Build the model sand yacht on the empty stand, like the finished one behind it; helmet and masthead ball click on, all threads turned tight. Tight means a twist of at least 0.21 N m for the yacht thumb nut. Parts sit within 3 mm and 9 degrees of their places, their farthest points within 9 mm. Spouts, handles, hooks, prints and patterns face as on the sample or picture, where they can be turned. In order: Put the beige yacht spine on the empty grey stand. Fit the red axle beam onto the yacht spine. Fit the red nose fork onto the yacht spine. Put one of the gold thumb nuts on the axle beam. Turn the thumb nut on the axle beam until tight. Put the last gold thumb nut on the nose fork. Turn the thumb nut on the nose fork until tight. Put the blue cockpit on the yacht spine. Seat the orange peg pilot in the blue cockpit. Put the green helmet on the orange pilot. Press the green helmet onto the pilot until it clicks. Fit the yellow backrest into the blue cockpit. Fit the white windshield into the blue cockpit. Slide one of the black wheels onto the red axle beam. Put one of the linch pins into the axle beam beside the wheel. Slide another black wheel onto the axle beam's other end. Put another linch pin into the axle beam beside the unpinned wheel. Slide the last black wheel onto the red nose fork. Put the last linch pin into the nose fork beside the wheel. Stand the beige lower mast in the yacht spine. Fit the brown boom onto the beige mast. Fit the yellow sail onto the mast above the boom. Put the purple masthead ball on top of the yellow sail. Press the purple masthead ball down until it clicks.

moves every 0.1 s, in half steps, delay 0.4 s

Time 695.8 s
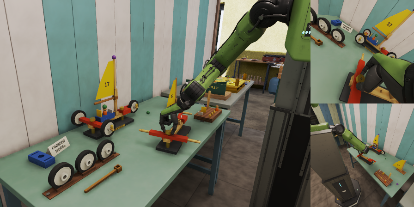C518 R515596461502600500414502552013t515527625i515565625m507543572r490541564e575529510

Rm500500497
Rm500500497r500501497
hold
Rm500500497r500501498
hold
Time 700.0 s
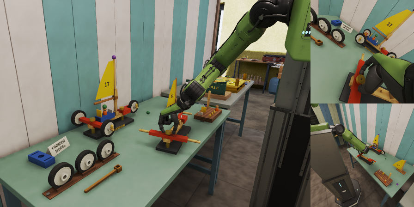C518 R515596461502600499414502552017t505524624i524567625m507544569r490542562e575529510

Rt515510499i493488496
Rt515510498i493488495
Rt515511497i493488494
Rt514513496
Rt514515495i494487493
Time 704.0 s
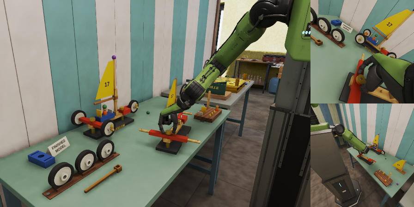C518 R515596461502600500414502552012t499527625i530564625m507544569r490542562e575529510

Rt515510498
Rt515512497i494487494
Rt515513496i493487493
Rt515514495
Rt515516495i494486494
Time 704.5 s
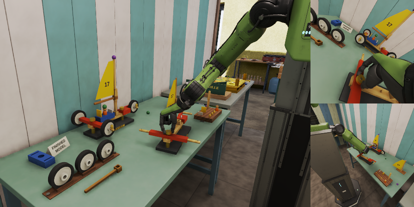C518 R515596461501600499414502552003t502533625i527558625m507544569r490542562e575529510

Rt515517494
Ri497485495
Rt510518495
Rt507510498i498492497
Rt506499500i498503499
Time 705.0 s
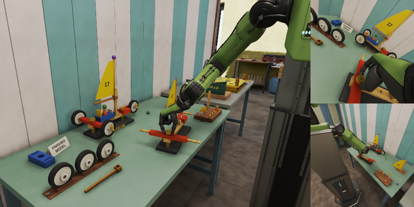C518 R514596461502600499414502551008t506529624i521561625m507544569r490542562e575529510

Rt506495500i498507500
R503500499500500500500
R501500498
hold
hold
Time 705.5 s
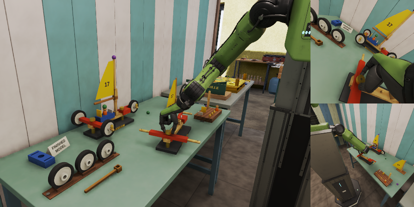C518 R514596461501600499414502551011t508527624i516562625m507544569r490542562e575529510

hold
Rt501500500i500501500m500500502r500499502
Rr500499504
Rt501499500i500502500m499500502r500499504
R500500500500504500500i500502500m499500502
R502502501500510500500
R503502499498516499500m500500502
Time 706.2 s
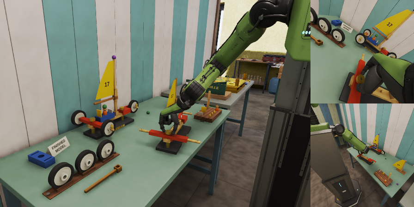C518 R515596461502600499414502551019t514523624i515569625m507544570r490541562e575529510

R501502498498522499500
R500500500500520500500
R500500500500516500500
R500500500500510500500
hold
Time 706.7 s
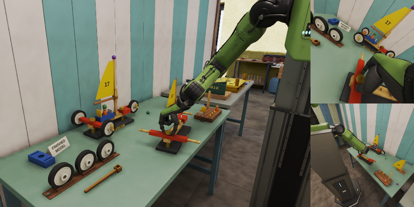C518 R515596461502600499417502555021t515522624i515571625m506544573r490540566e575531509

hold
R502500501t500501500i500499500
Rt500503500i500497500
Rt500510498i501490498m500500498r500500498
Rt501519495i502481495m500500497r500500497
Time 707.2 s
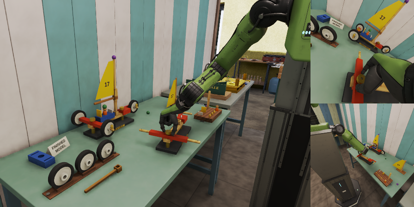C518 R515597461502600498425502567021t515522624i515572625m506544574r490540566e575533505

Rt502523493i503478493m500500497r500500497
Rm500500497r500500497
Rm500500497r500500497
Rm500500497r500500497
Rt501514497i501488497m500500497r500500497
Rt501508499i501494499m500500497r500501497
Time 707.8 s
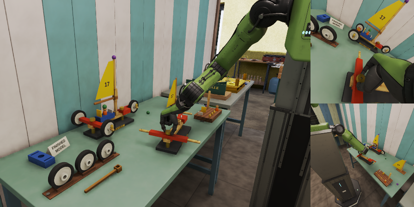C518 R515597461502600498425502566012t515528623i516565624m506544571r490540563e575533506

Rt501508498m500500497
Rm500500497r500501498
Rt501506499i501494499
Rt500502500i500498500m500500501r500499500
Rt500499500i500501500m500500502r500499501
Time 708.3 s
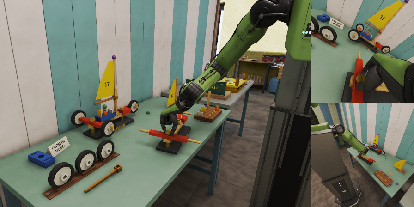C518 R515597461502600498425502566012t515528624i515566625m506544566r490541559e575533506

Rt500498500i500502500
Rt500497500i500503500
Rt500497500i500503500
Rt500497500i500501500m500500501r500500501
Ri499501500m500499504r500500504
Ri499501500m500500506r500499505
Ri499502500m500500506r500500506
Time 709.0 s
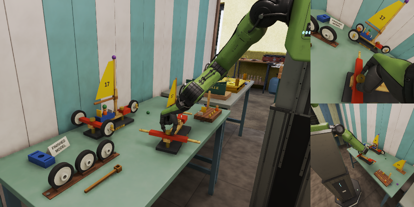C518 R515597461502600498425502566016t515525624i516568625m506544565r490541558e575533506

Rm500500502r500500504
Ri500501500m500500502
Rm500500502r500500501
R500500500500498500500t500501500i500499500r500500501
R500500500500494500500t500500501i500499500m500500502
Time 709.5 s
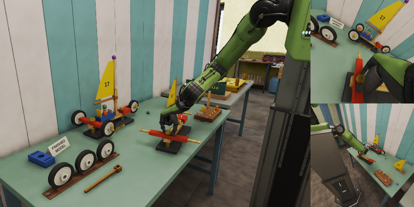C518 R515597461502600498425502566020t515522624i515571625m506544571r490540563e575533506

R500500500500486500500
R500498500500478500500
R500498500500474500500
R500500500500470500500t500500499
R500500500500470500500
R500500500500470500500
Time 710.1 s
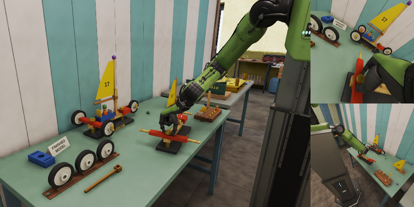C518 R515597461502600499421502561020t515522625i515572625m506543574r490540566e575532507

R500500500500470500500
R502500501500470500500
R500500500499472502500
R500500500500478500500
R503500499500484500500
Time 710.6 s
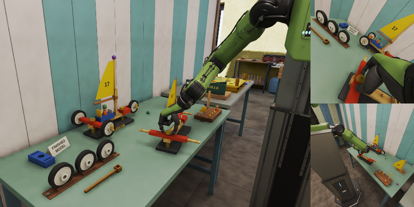C518 R515597461501600500407501538020t515522624i515572625m506543574r490540566e574526513

hold
R500500500
R500500500500500500500
hold
Rt500502500i500497500
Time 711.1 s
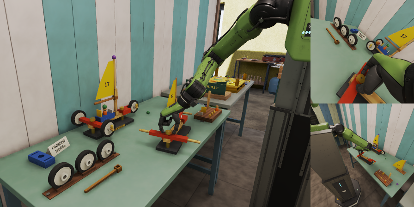C518 R515596461501600500402501518020t515522624i515572625m506543574r490540566e572520518

Rt501505499i501495499m500500499r500500499
R499498497t500502500i500498500m500501500r499500500
Rt500502500i500498500r500500499
Rt501509498i501490498m500500498r500500498
Rt500501500i500499500m499500500r501500500
Rt501509498i501492498m500500499r500500499
R500500500t501517495i502484495m500500497r500500497
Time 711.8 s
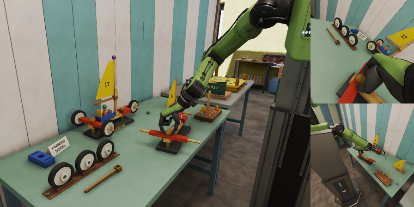C518 R515596461501600500402501518016t515525624i516569625m506544574r490540566e572519518

Rt502521494i503480493
Rt502521493i503480493m500500497r500500497
Ri503480493m500500497r500500497
Rt501521493m500500497
Rm500500497r500501497
hold
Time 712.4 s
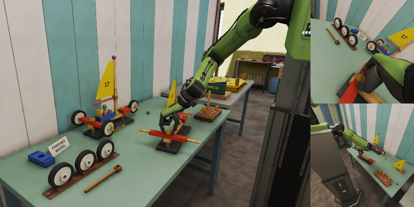C518 R515596461501600500402501518011t516528623i516564624m506544571r490540562e572519518

Rm500500497r500501498
hold
R500500500500504500500m500500497r500501498
R500500500500510500500
R500500500500514500500
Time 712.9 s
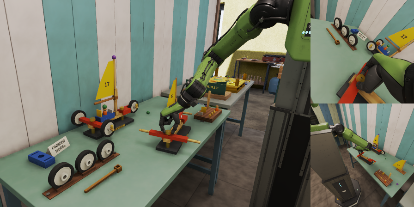C518 R515596461501600500402501518010t516529623i516564624m506544567r490541558e572519518

R500500500500514500500
R500500500500514500500
R500500500500514500500
R500500500500512500500
R500500500500510500500t504521493m500501500r500501500
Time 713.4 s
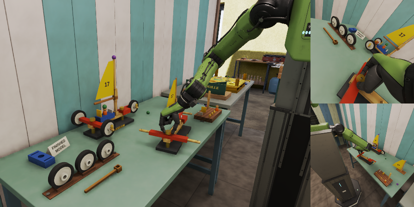C518 R515596461501600500403501524010t515529623i516564624m506544563r490542556e573521517

R500500500500508500500
R502500501500508500500
R502500501500506500500t506522493
R500500500500506500500
R500500500500508500500
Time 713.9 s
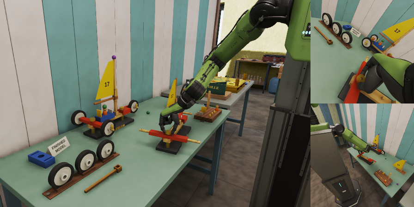C518 R515596461501600499406501535010t513529623i517564624m506544563r490543556e574524514

R500500500500508500500
R500500500500508500500
R502500501501508498500t508522493
R502500501501508498500
R500500500500508500500
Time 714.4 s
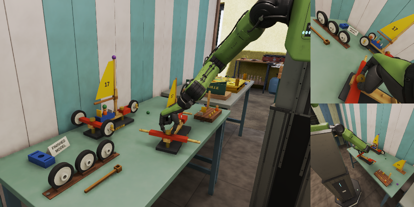C518 R515596461501600499409501541010t513529623i517564624m506545563r490543556e574526513

R500500500500508500500
R502500501500508500500t509522493
R502500501500508500500
R500500500500508500500
R500500500500508500500
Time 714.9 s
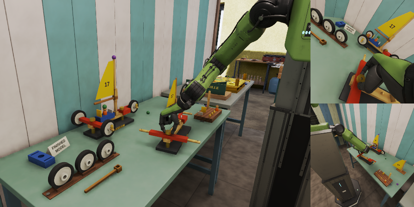C518 R515596461502600499412502547010t512529623i517563624m506545563r490543556e575528511

R500500500500508500500t510522492i501481493
R500500500500508500500
R500500500500510500500
R502500501500510500500i503482494
R502500501500508500500
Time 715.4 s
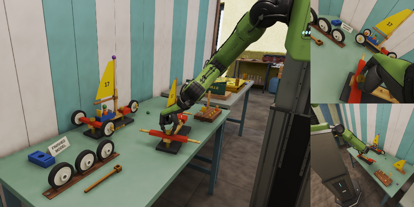C518 R515596461501600499415502552010t513529623i517563624m506545563r490543556e575529510

R500500500500508500500
R500500500500508500500
R500500500500508500500
R500500500501508498500
hold
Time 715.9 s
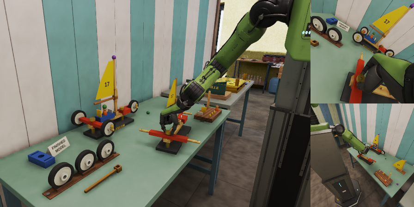C518 R515596461501600499419502558010t514529623i516564624m507545563r490543556e575531508

hold
R500500500500504500500
R500500500500508500500
R501500498500508500500
R501500498500508500500
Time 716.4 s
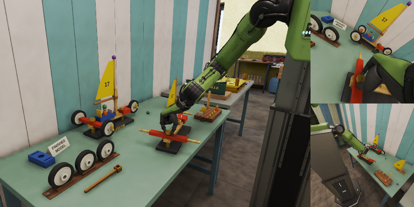C518 R515596461502600499422502562010t514529623i516564624m507545563r490543556e575532507

R500500500500508500500t510522493
R500500500500508500500
R499500497500508500500
R499500497500508500500
R500500500500508500500
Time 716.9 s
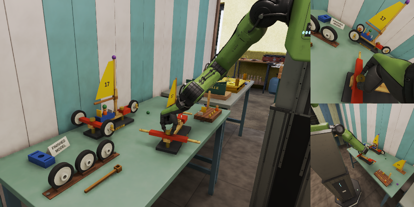C518 R515596461502600499424502565010t514529623i516564625m507545563r490543556e575533506

R500500500500508500500
R500500500500508500500
R500500500500508500500
R500500500500508500500
R501500498500508500500
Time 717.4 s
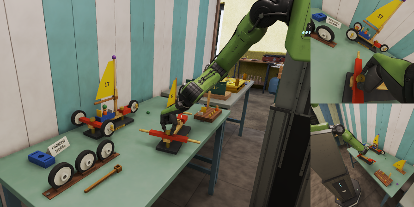C518 R515596461502600499429502570011t514529624i516564625m507545563r490543556e575534504

Rt511523492
hold
hold
hold
hold
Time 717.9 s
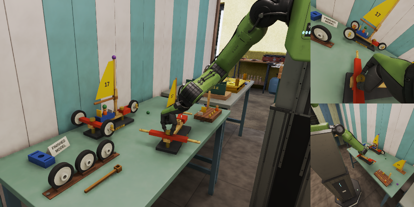C518 R515596461501600498433502575011t514529624i516564625m507545563r490543556e575536503

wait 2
Rt506512497i501491497
Rt499500500i500499500
Rt500498500i500501500
Rt501497500i500502500
Rt501497500i500503500
Rt501495500i500505500m500499503r500499502
Ri499506500m500500506r500498506
Ri499503500m500500506r500497507
Rm500500506r500498506
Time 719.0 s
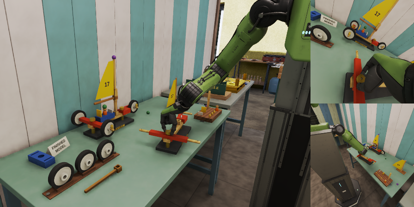C518 R515596461501600498434502575014t514527624i516566625m507545563r490543556e575536502

Rm500499505r500499504
Rr500500503
Rm500500502
Rm500500502
R500500500500496500500t500502500i500498500m500500501
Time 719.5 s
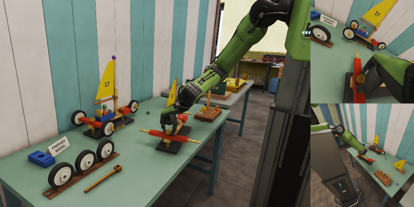C518 R515596461501600498434502575021t515522624i515572625m507544570r490540563e575536502

R500500500500492500500t501508499i501493499m500500499r500500499
R500500500500484500500t500503500i500498500m499500500r500500501
R500500500500478500500t500498501i500502501m500500501
R502500501500474500500r500500501
R502500501500472500500
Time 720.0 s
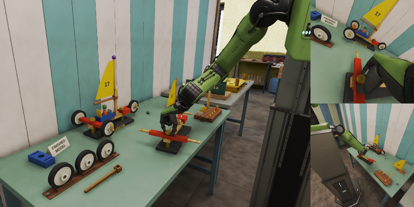C518 R515596461502600498433502574020t515522624i515571625m507543574r490540566e575536503

R500500500500472500500t500499500
R500500500500472500500
R501500498499470502500
R501500498499470502500
R500500500500472500500
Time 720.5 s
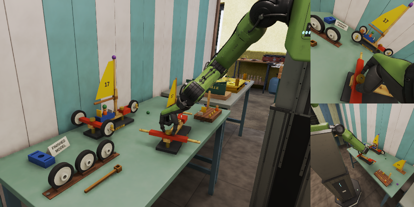C518 R515596461502600499418502558020t515522625i515571626m507543574r490540566e575532508

R500500500500472500500
R500500500500472500500
R502500501500472500500
R502500501500472500500
R500498500500474500500
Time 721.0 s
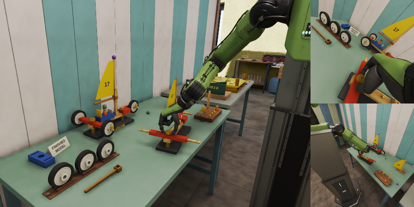C518 R515596461501600500406501534020t515522624i515571626m507543574r490540566e574525514

R500500500500478500500
R501500498500484500500
R501500498500490500500
hold
hold
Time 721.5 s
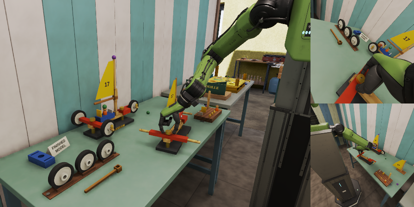C518 R515596461501600500401501510020t515522624i515571626m507543574r490540566e572517519

R502500501t500502500i500498500
Rt500506499i500493499m500500499r500500499
R500500500t500501500i500498500m499500500r500500499
Rt500506499i500494499m500500499
Rt501511498i501489497m500500497r500500497
Rt501514497i502486496
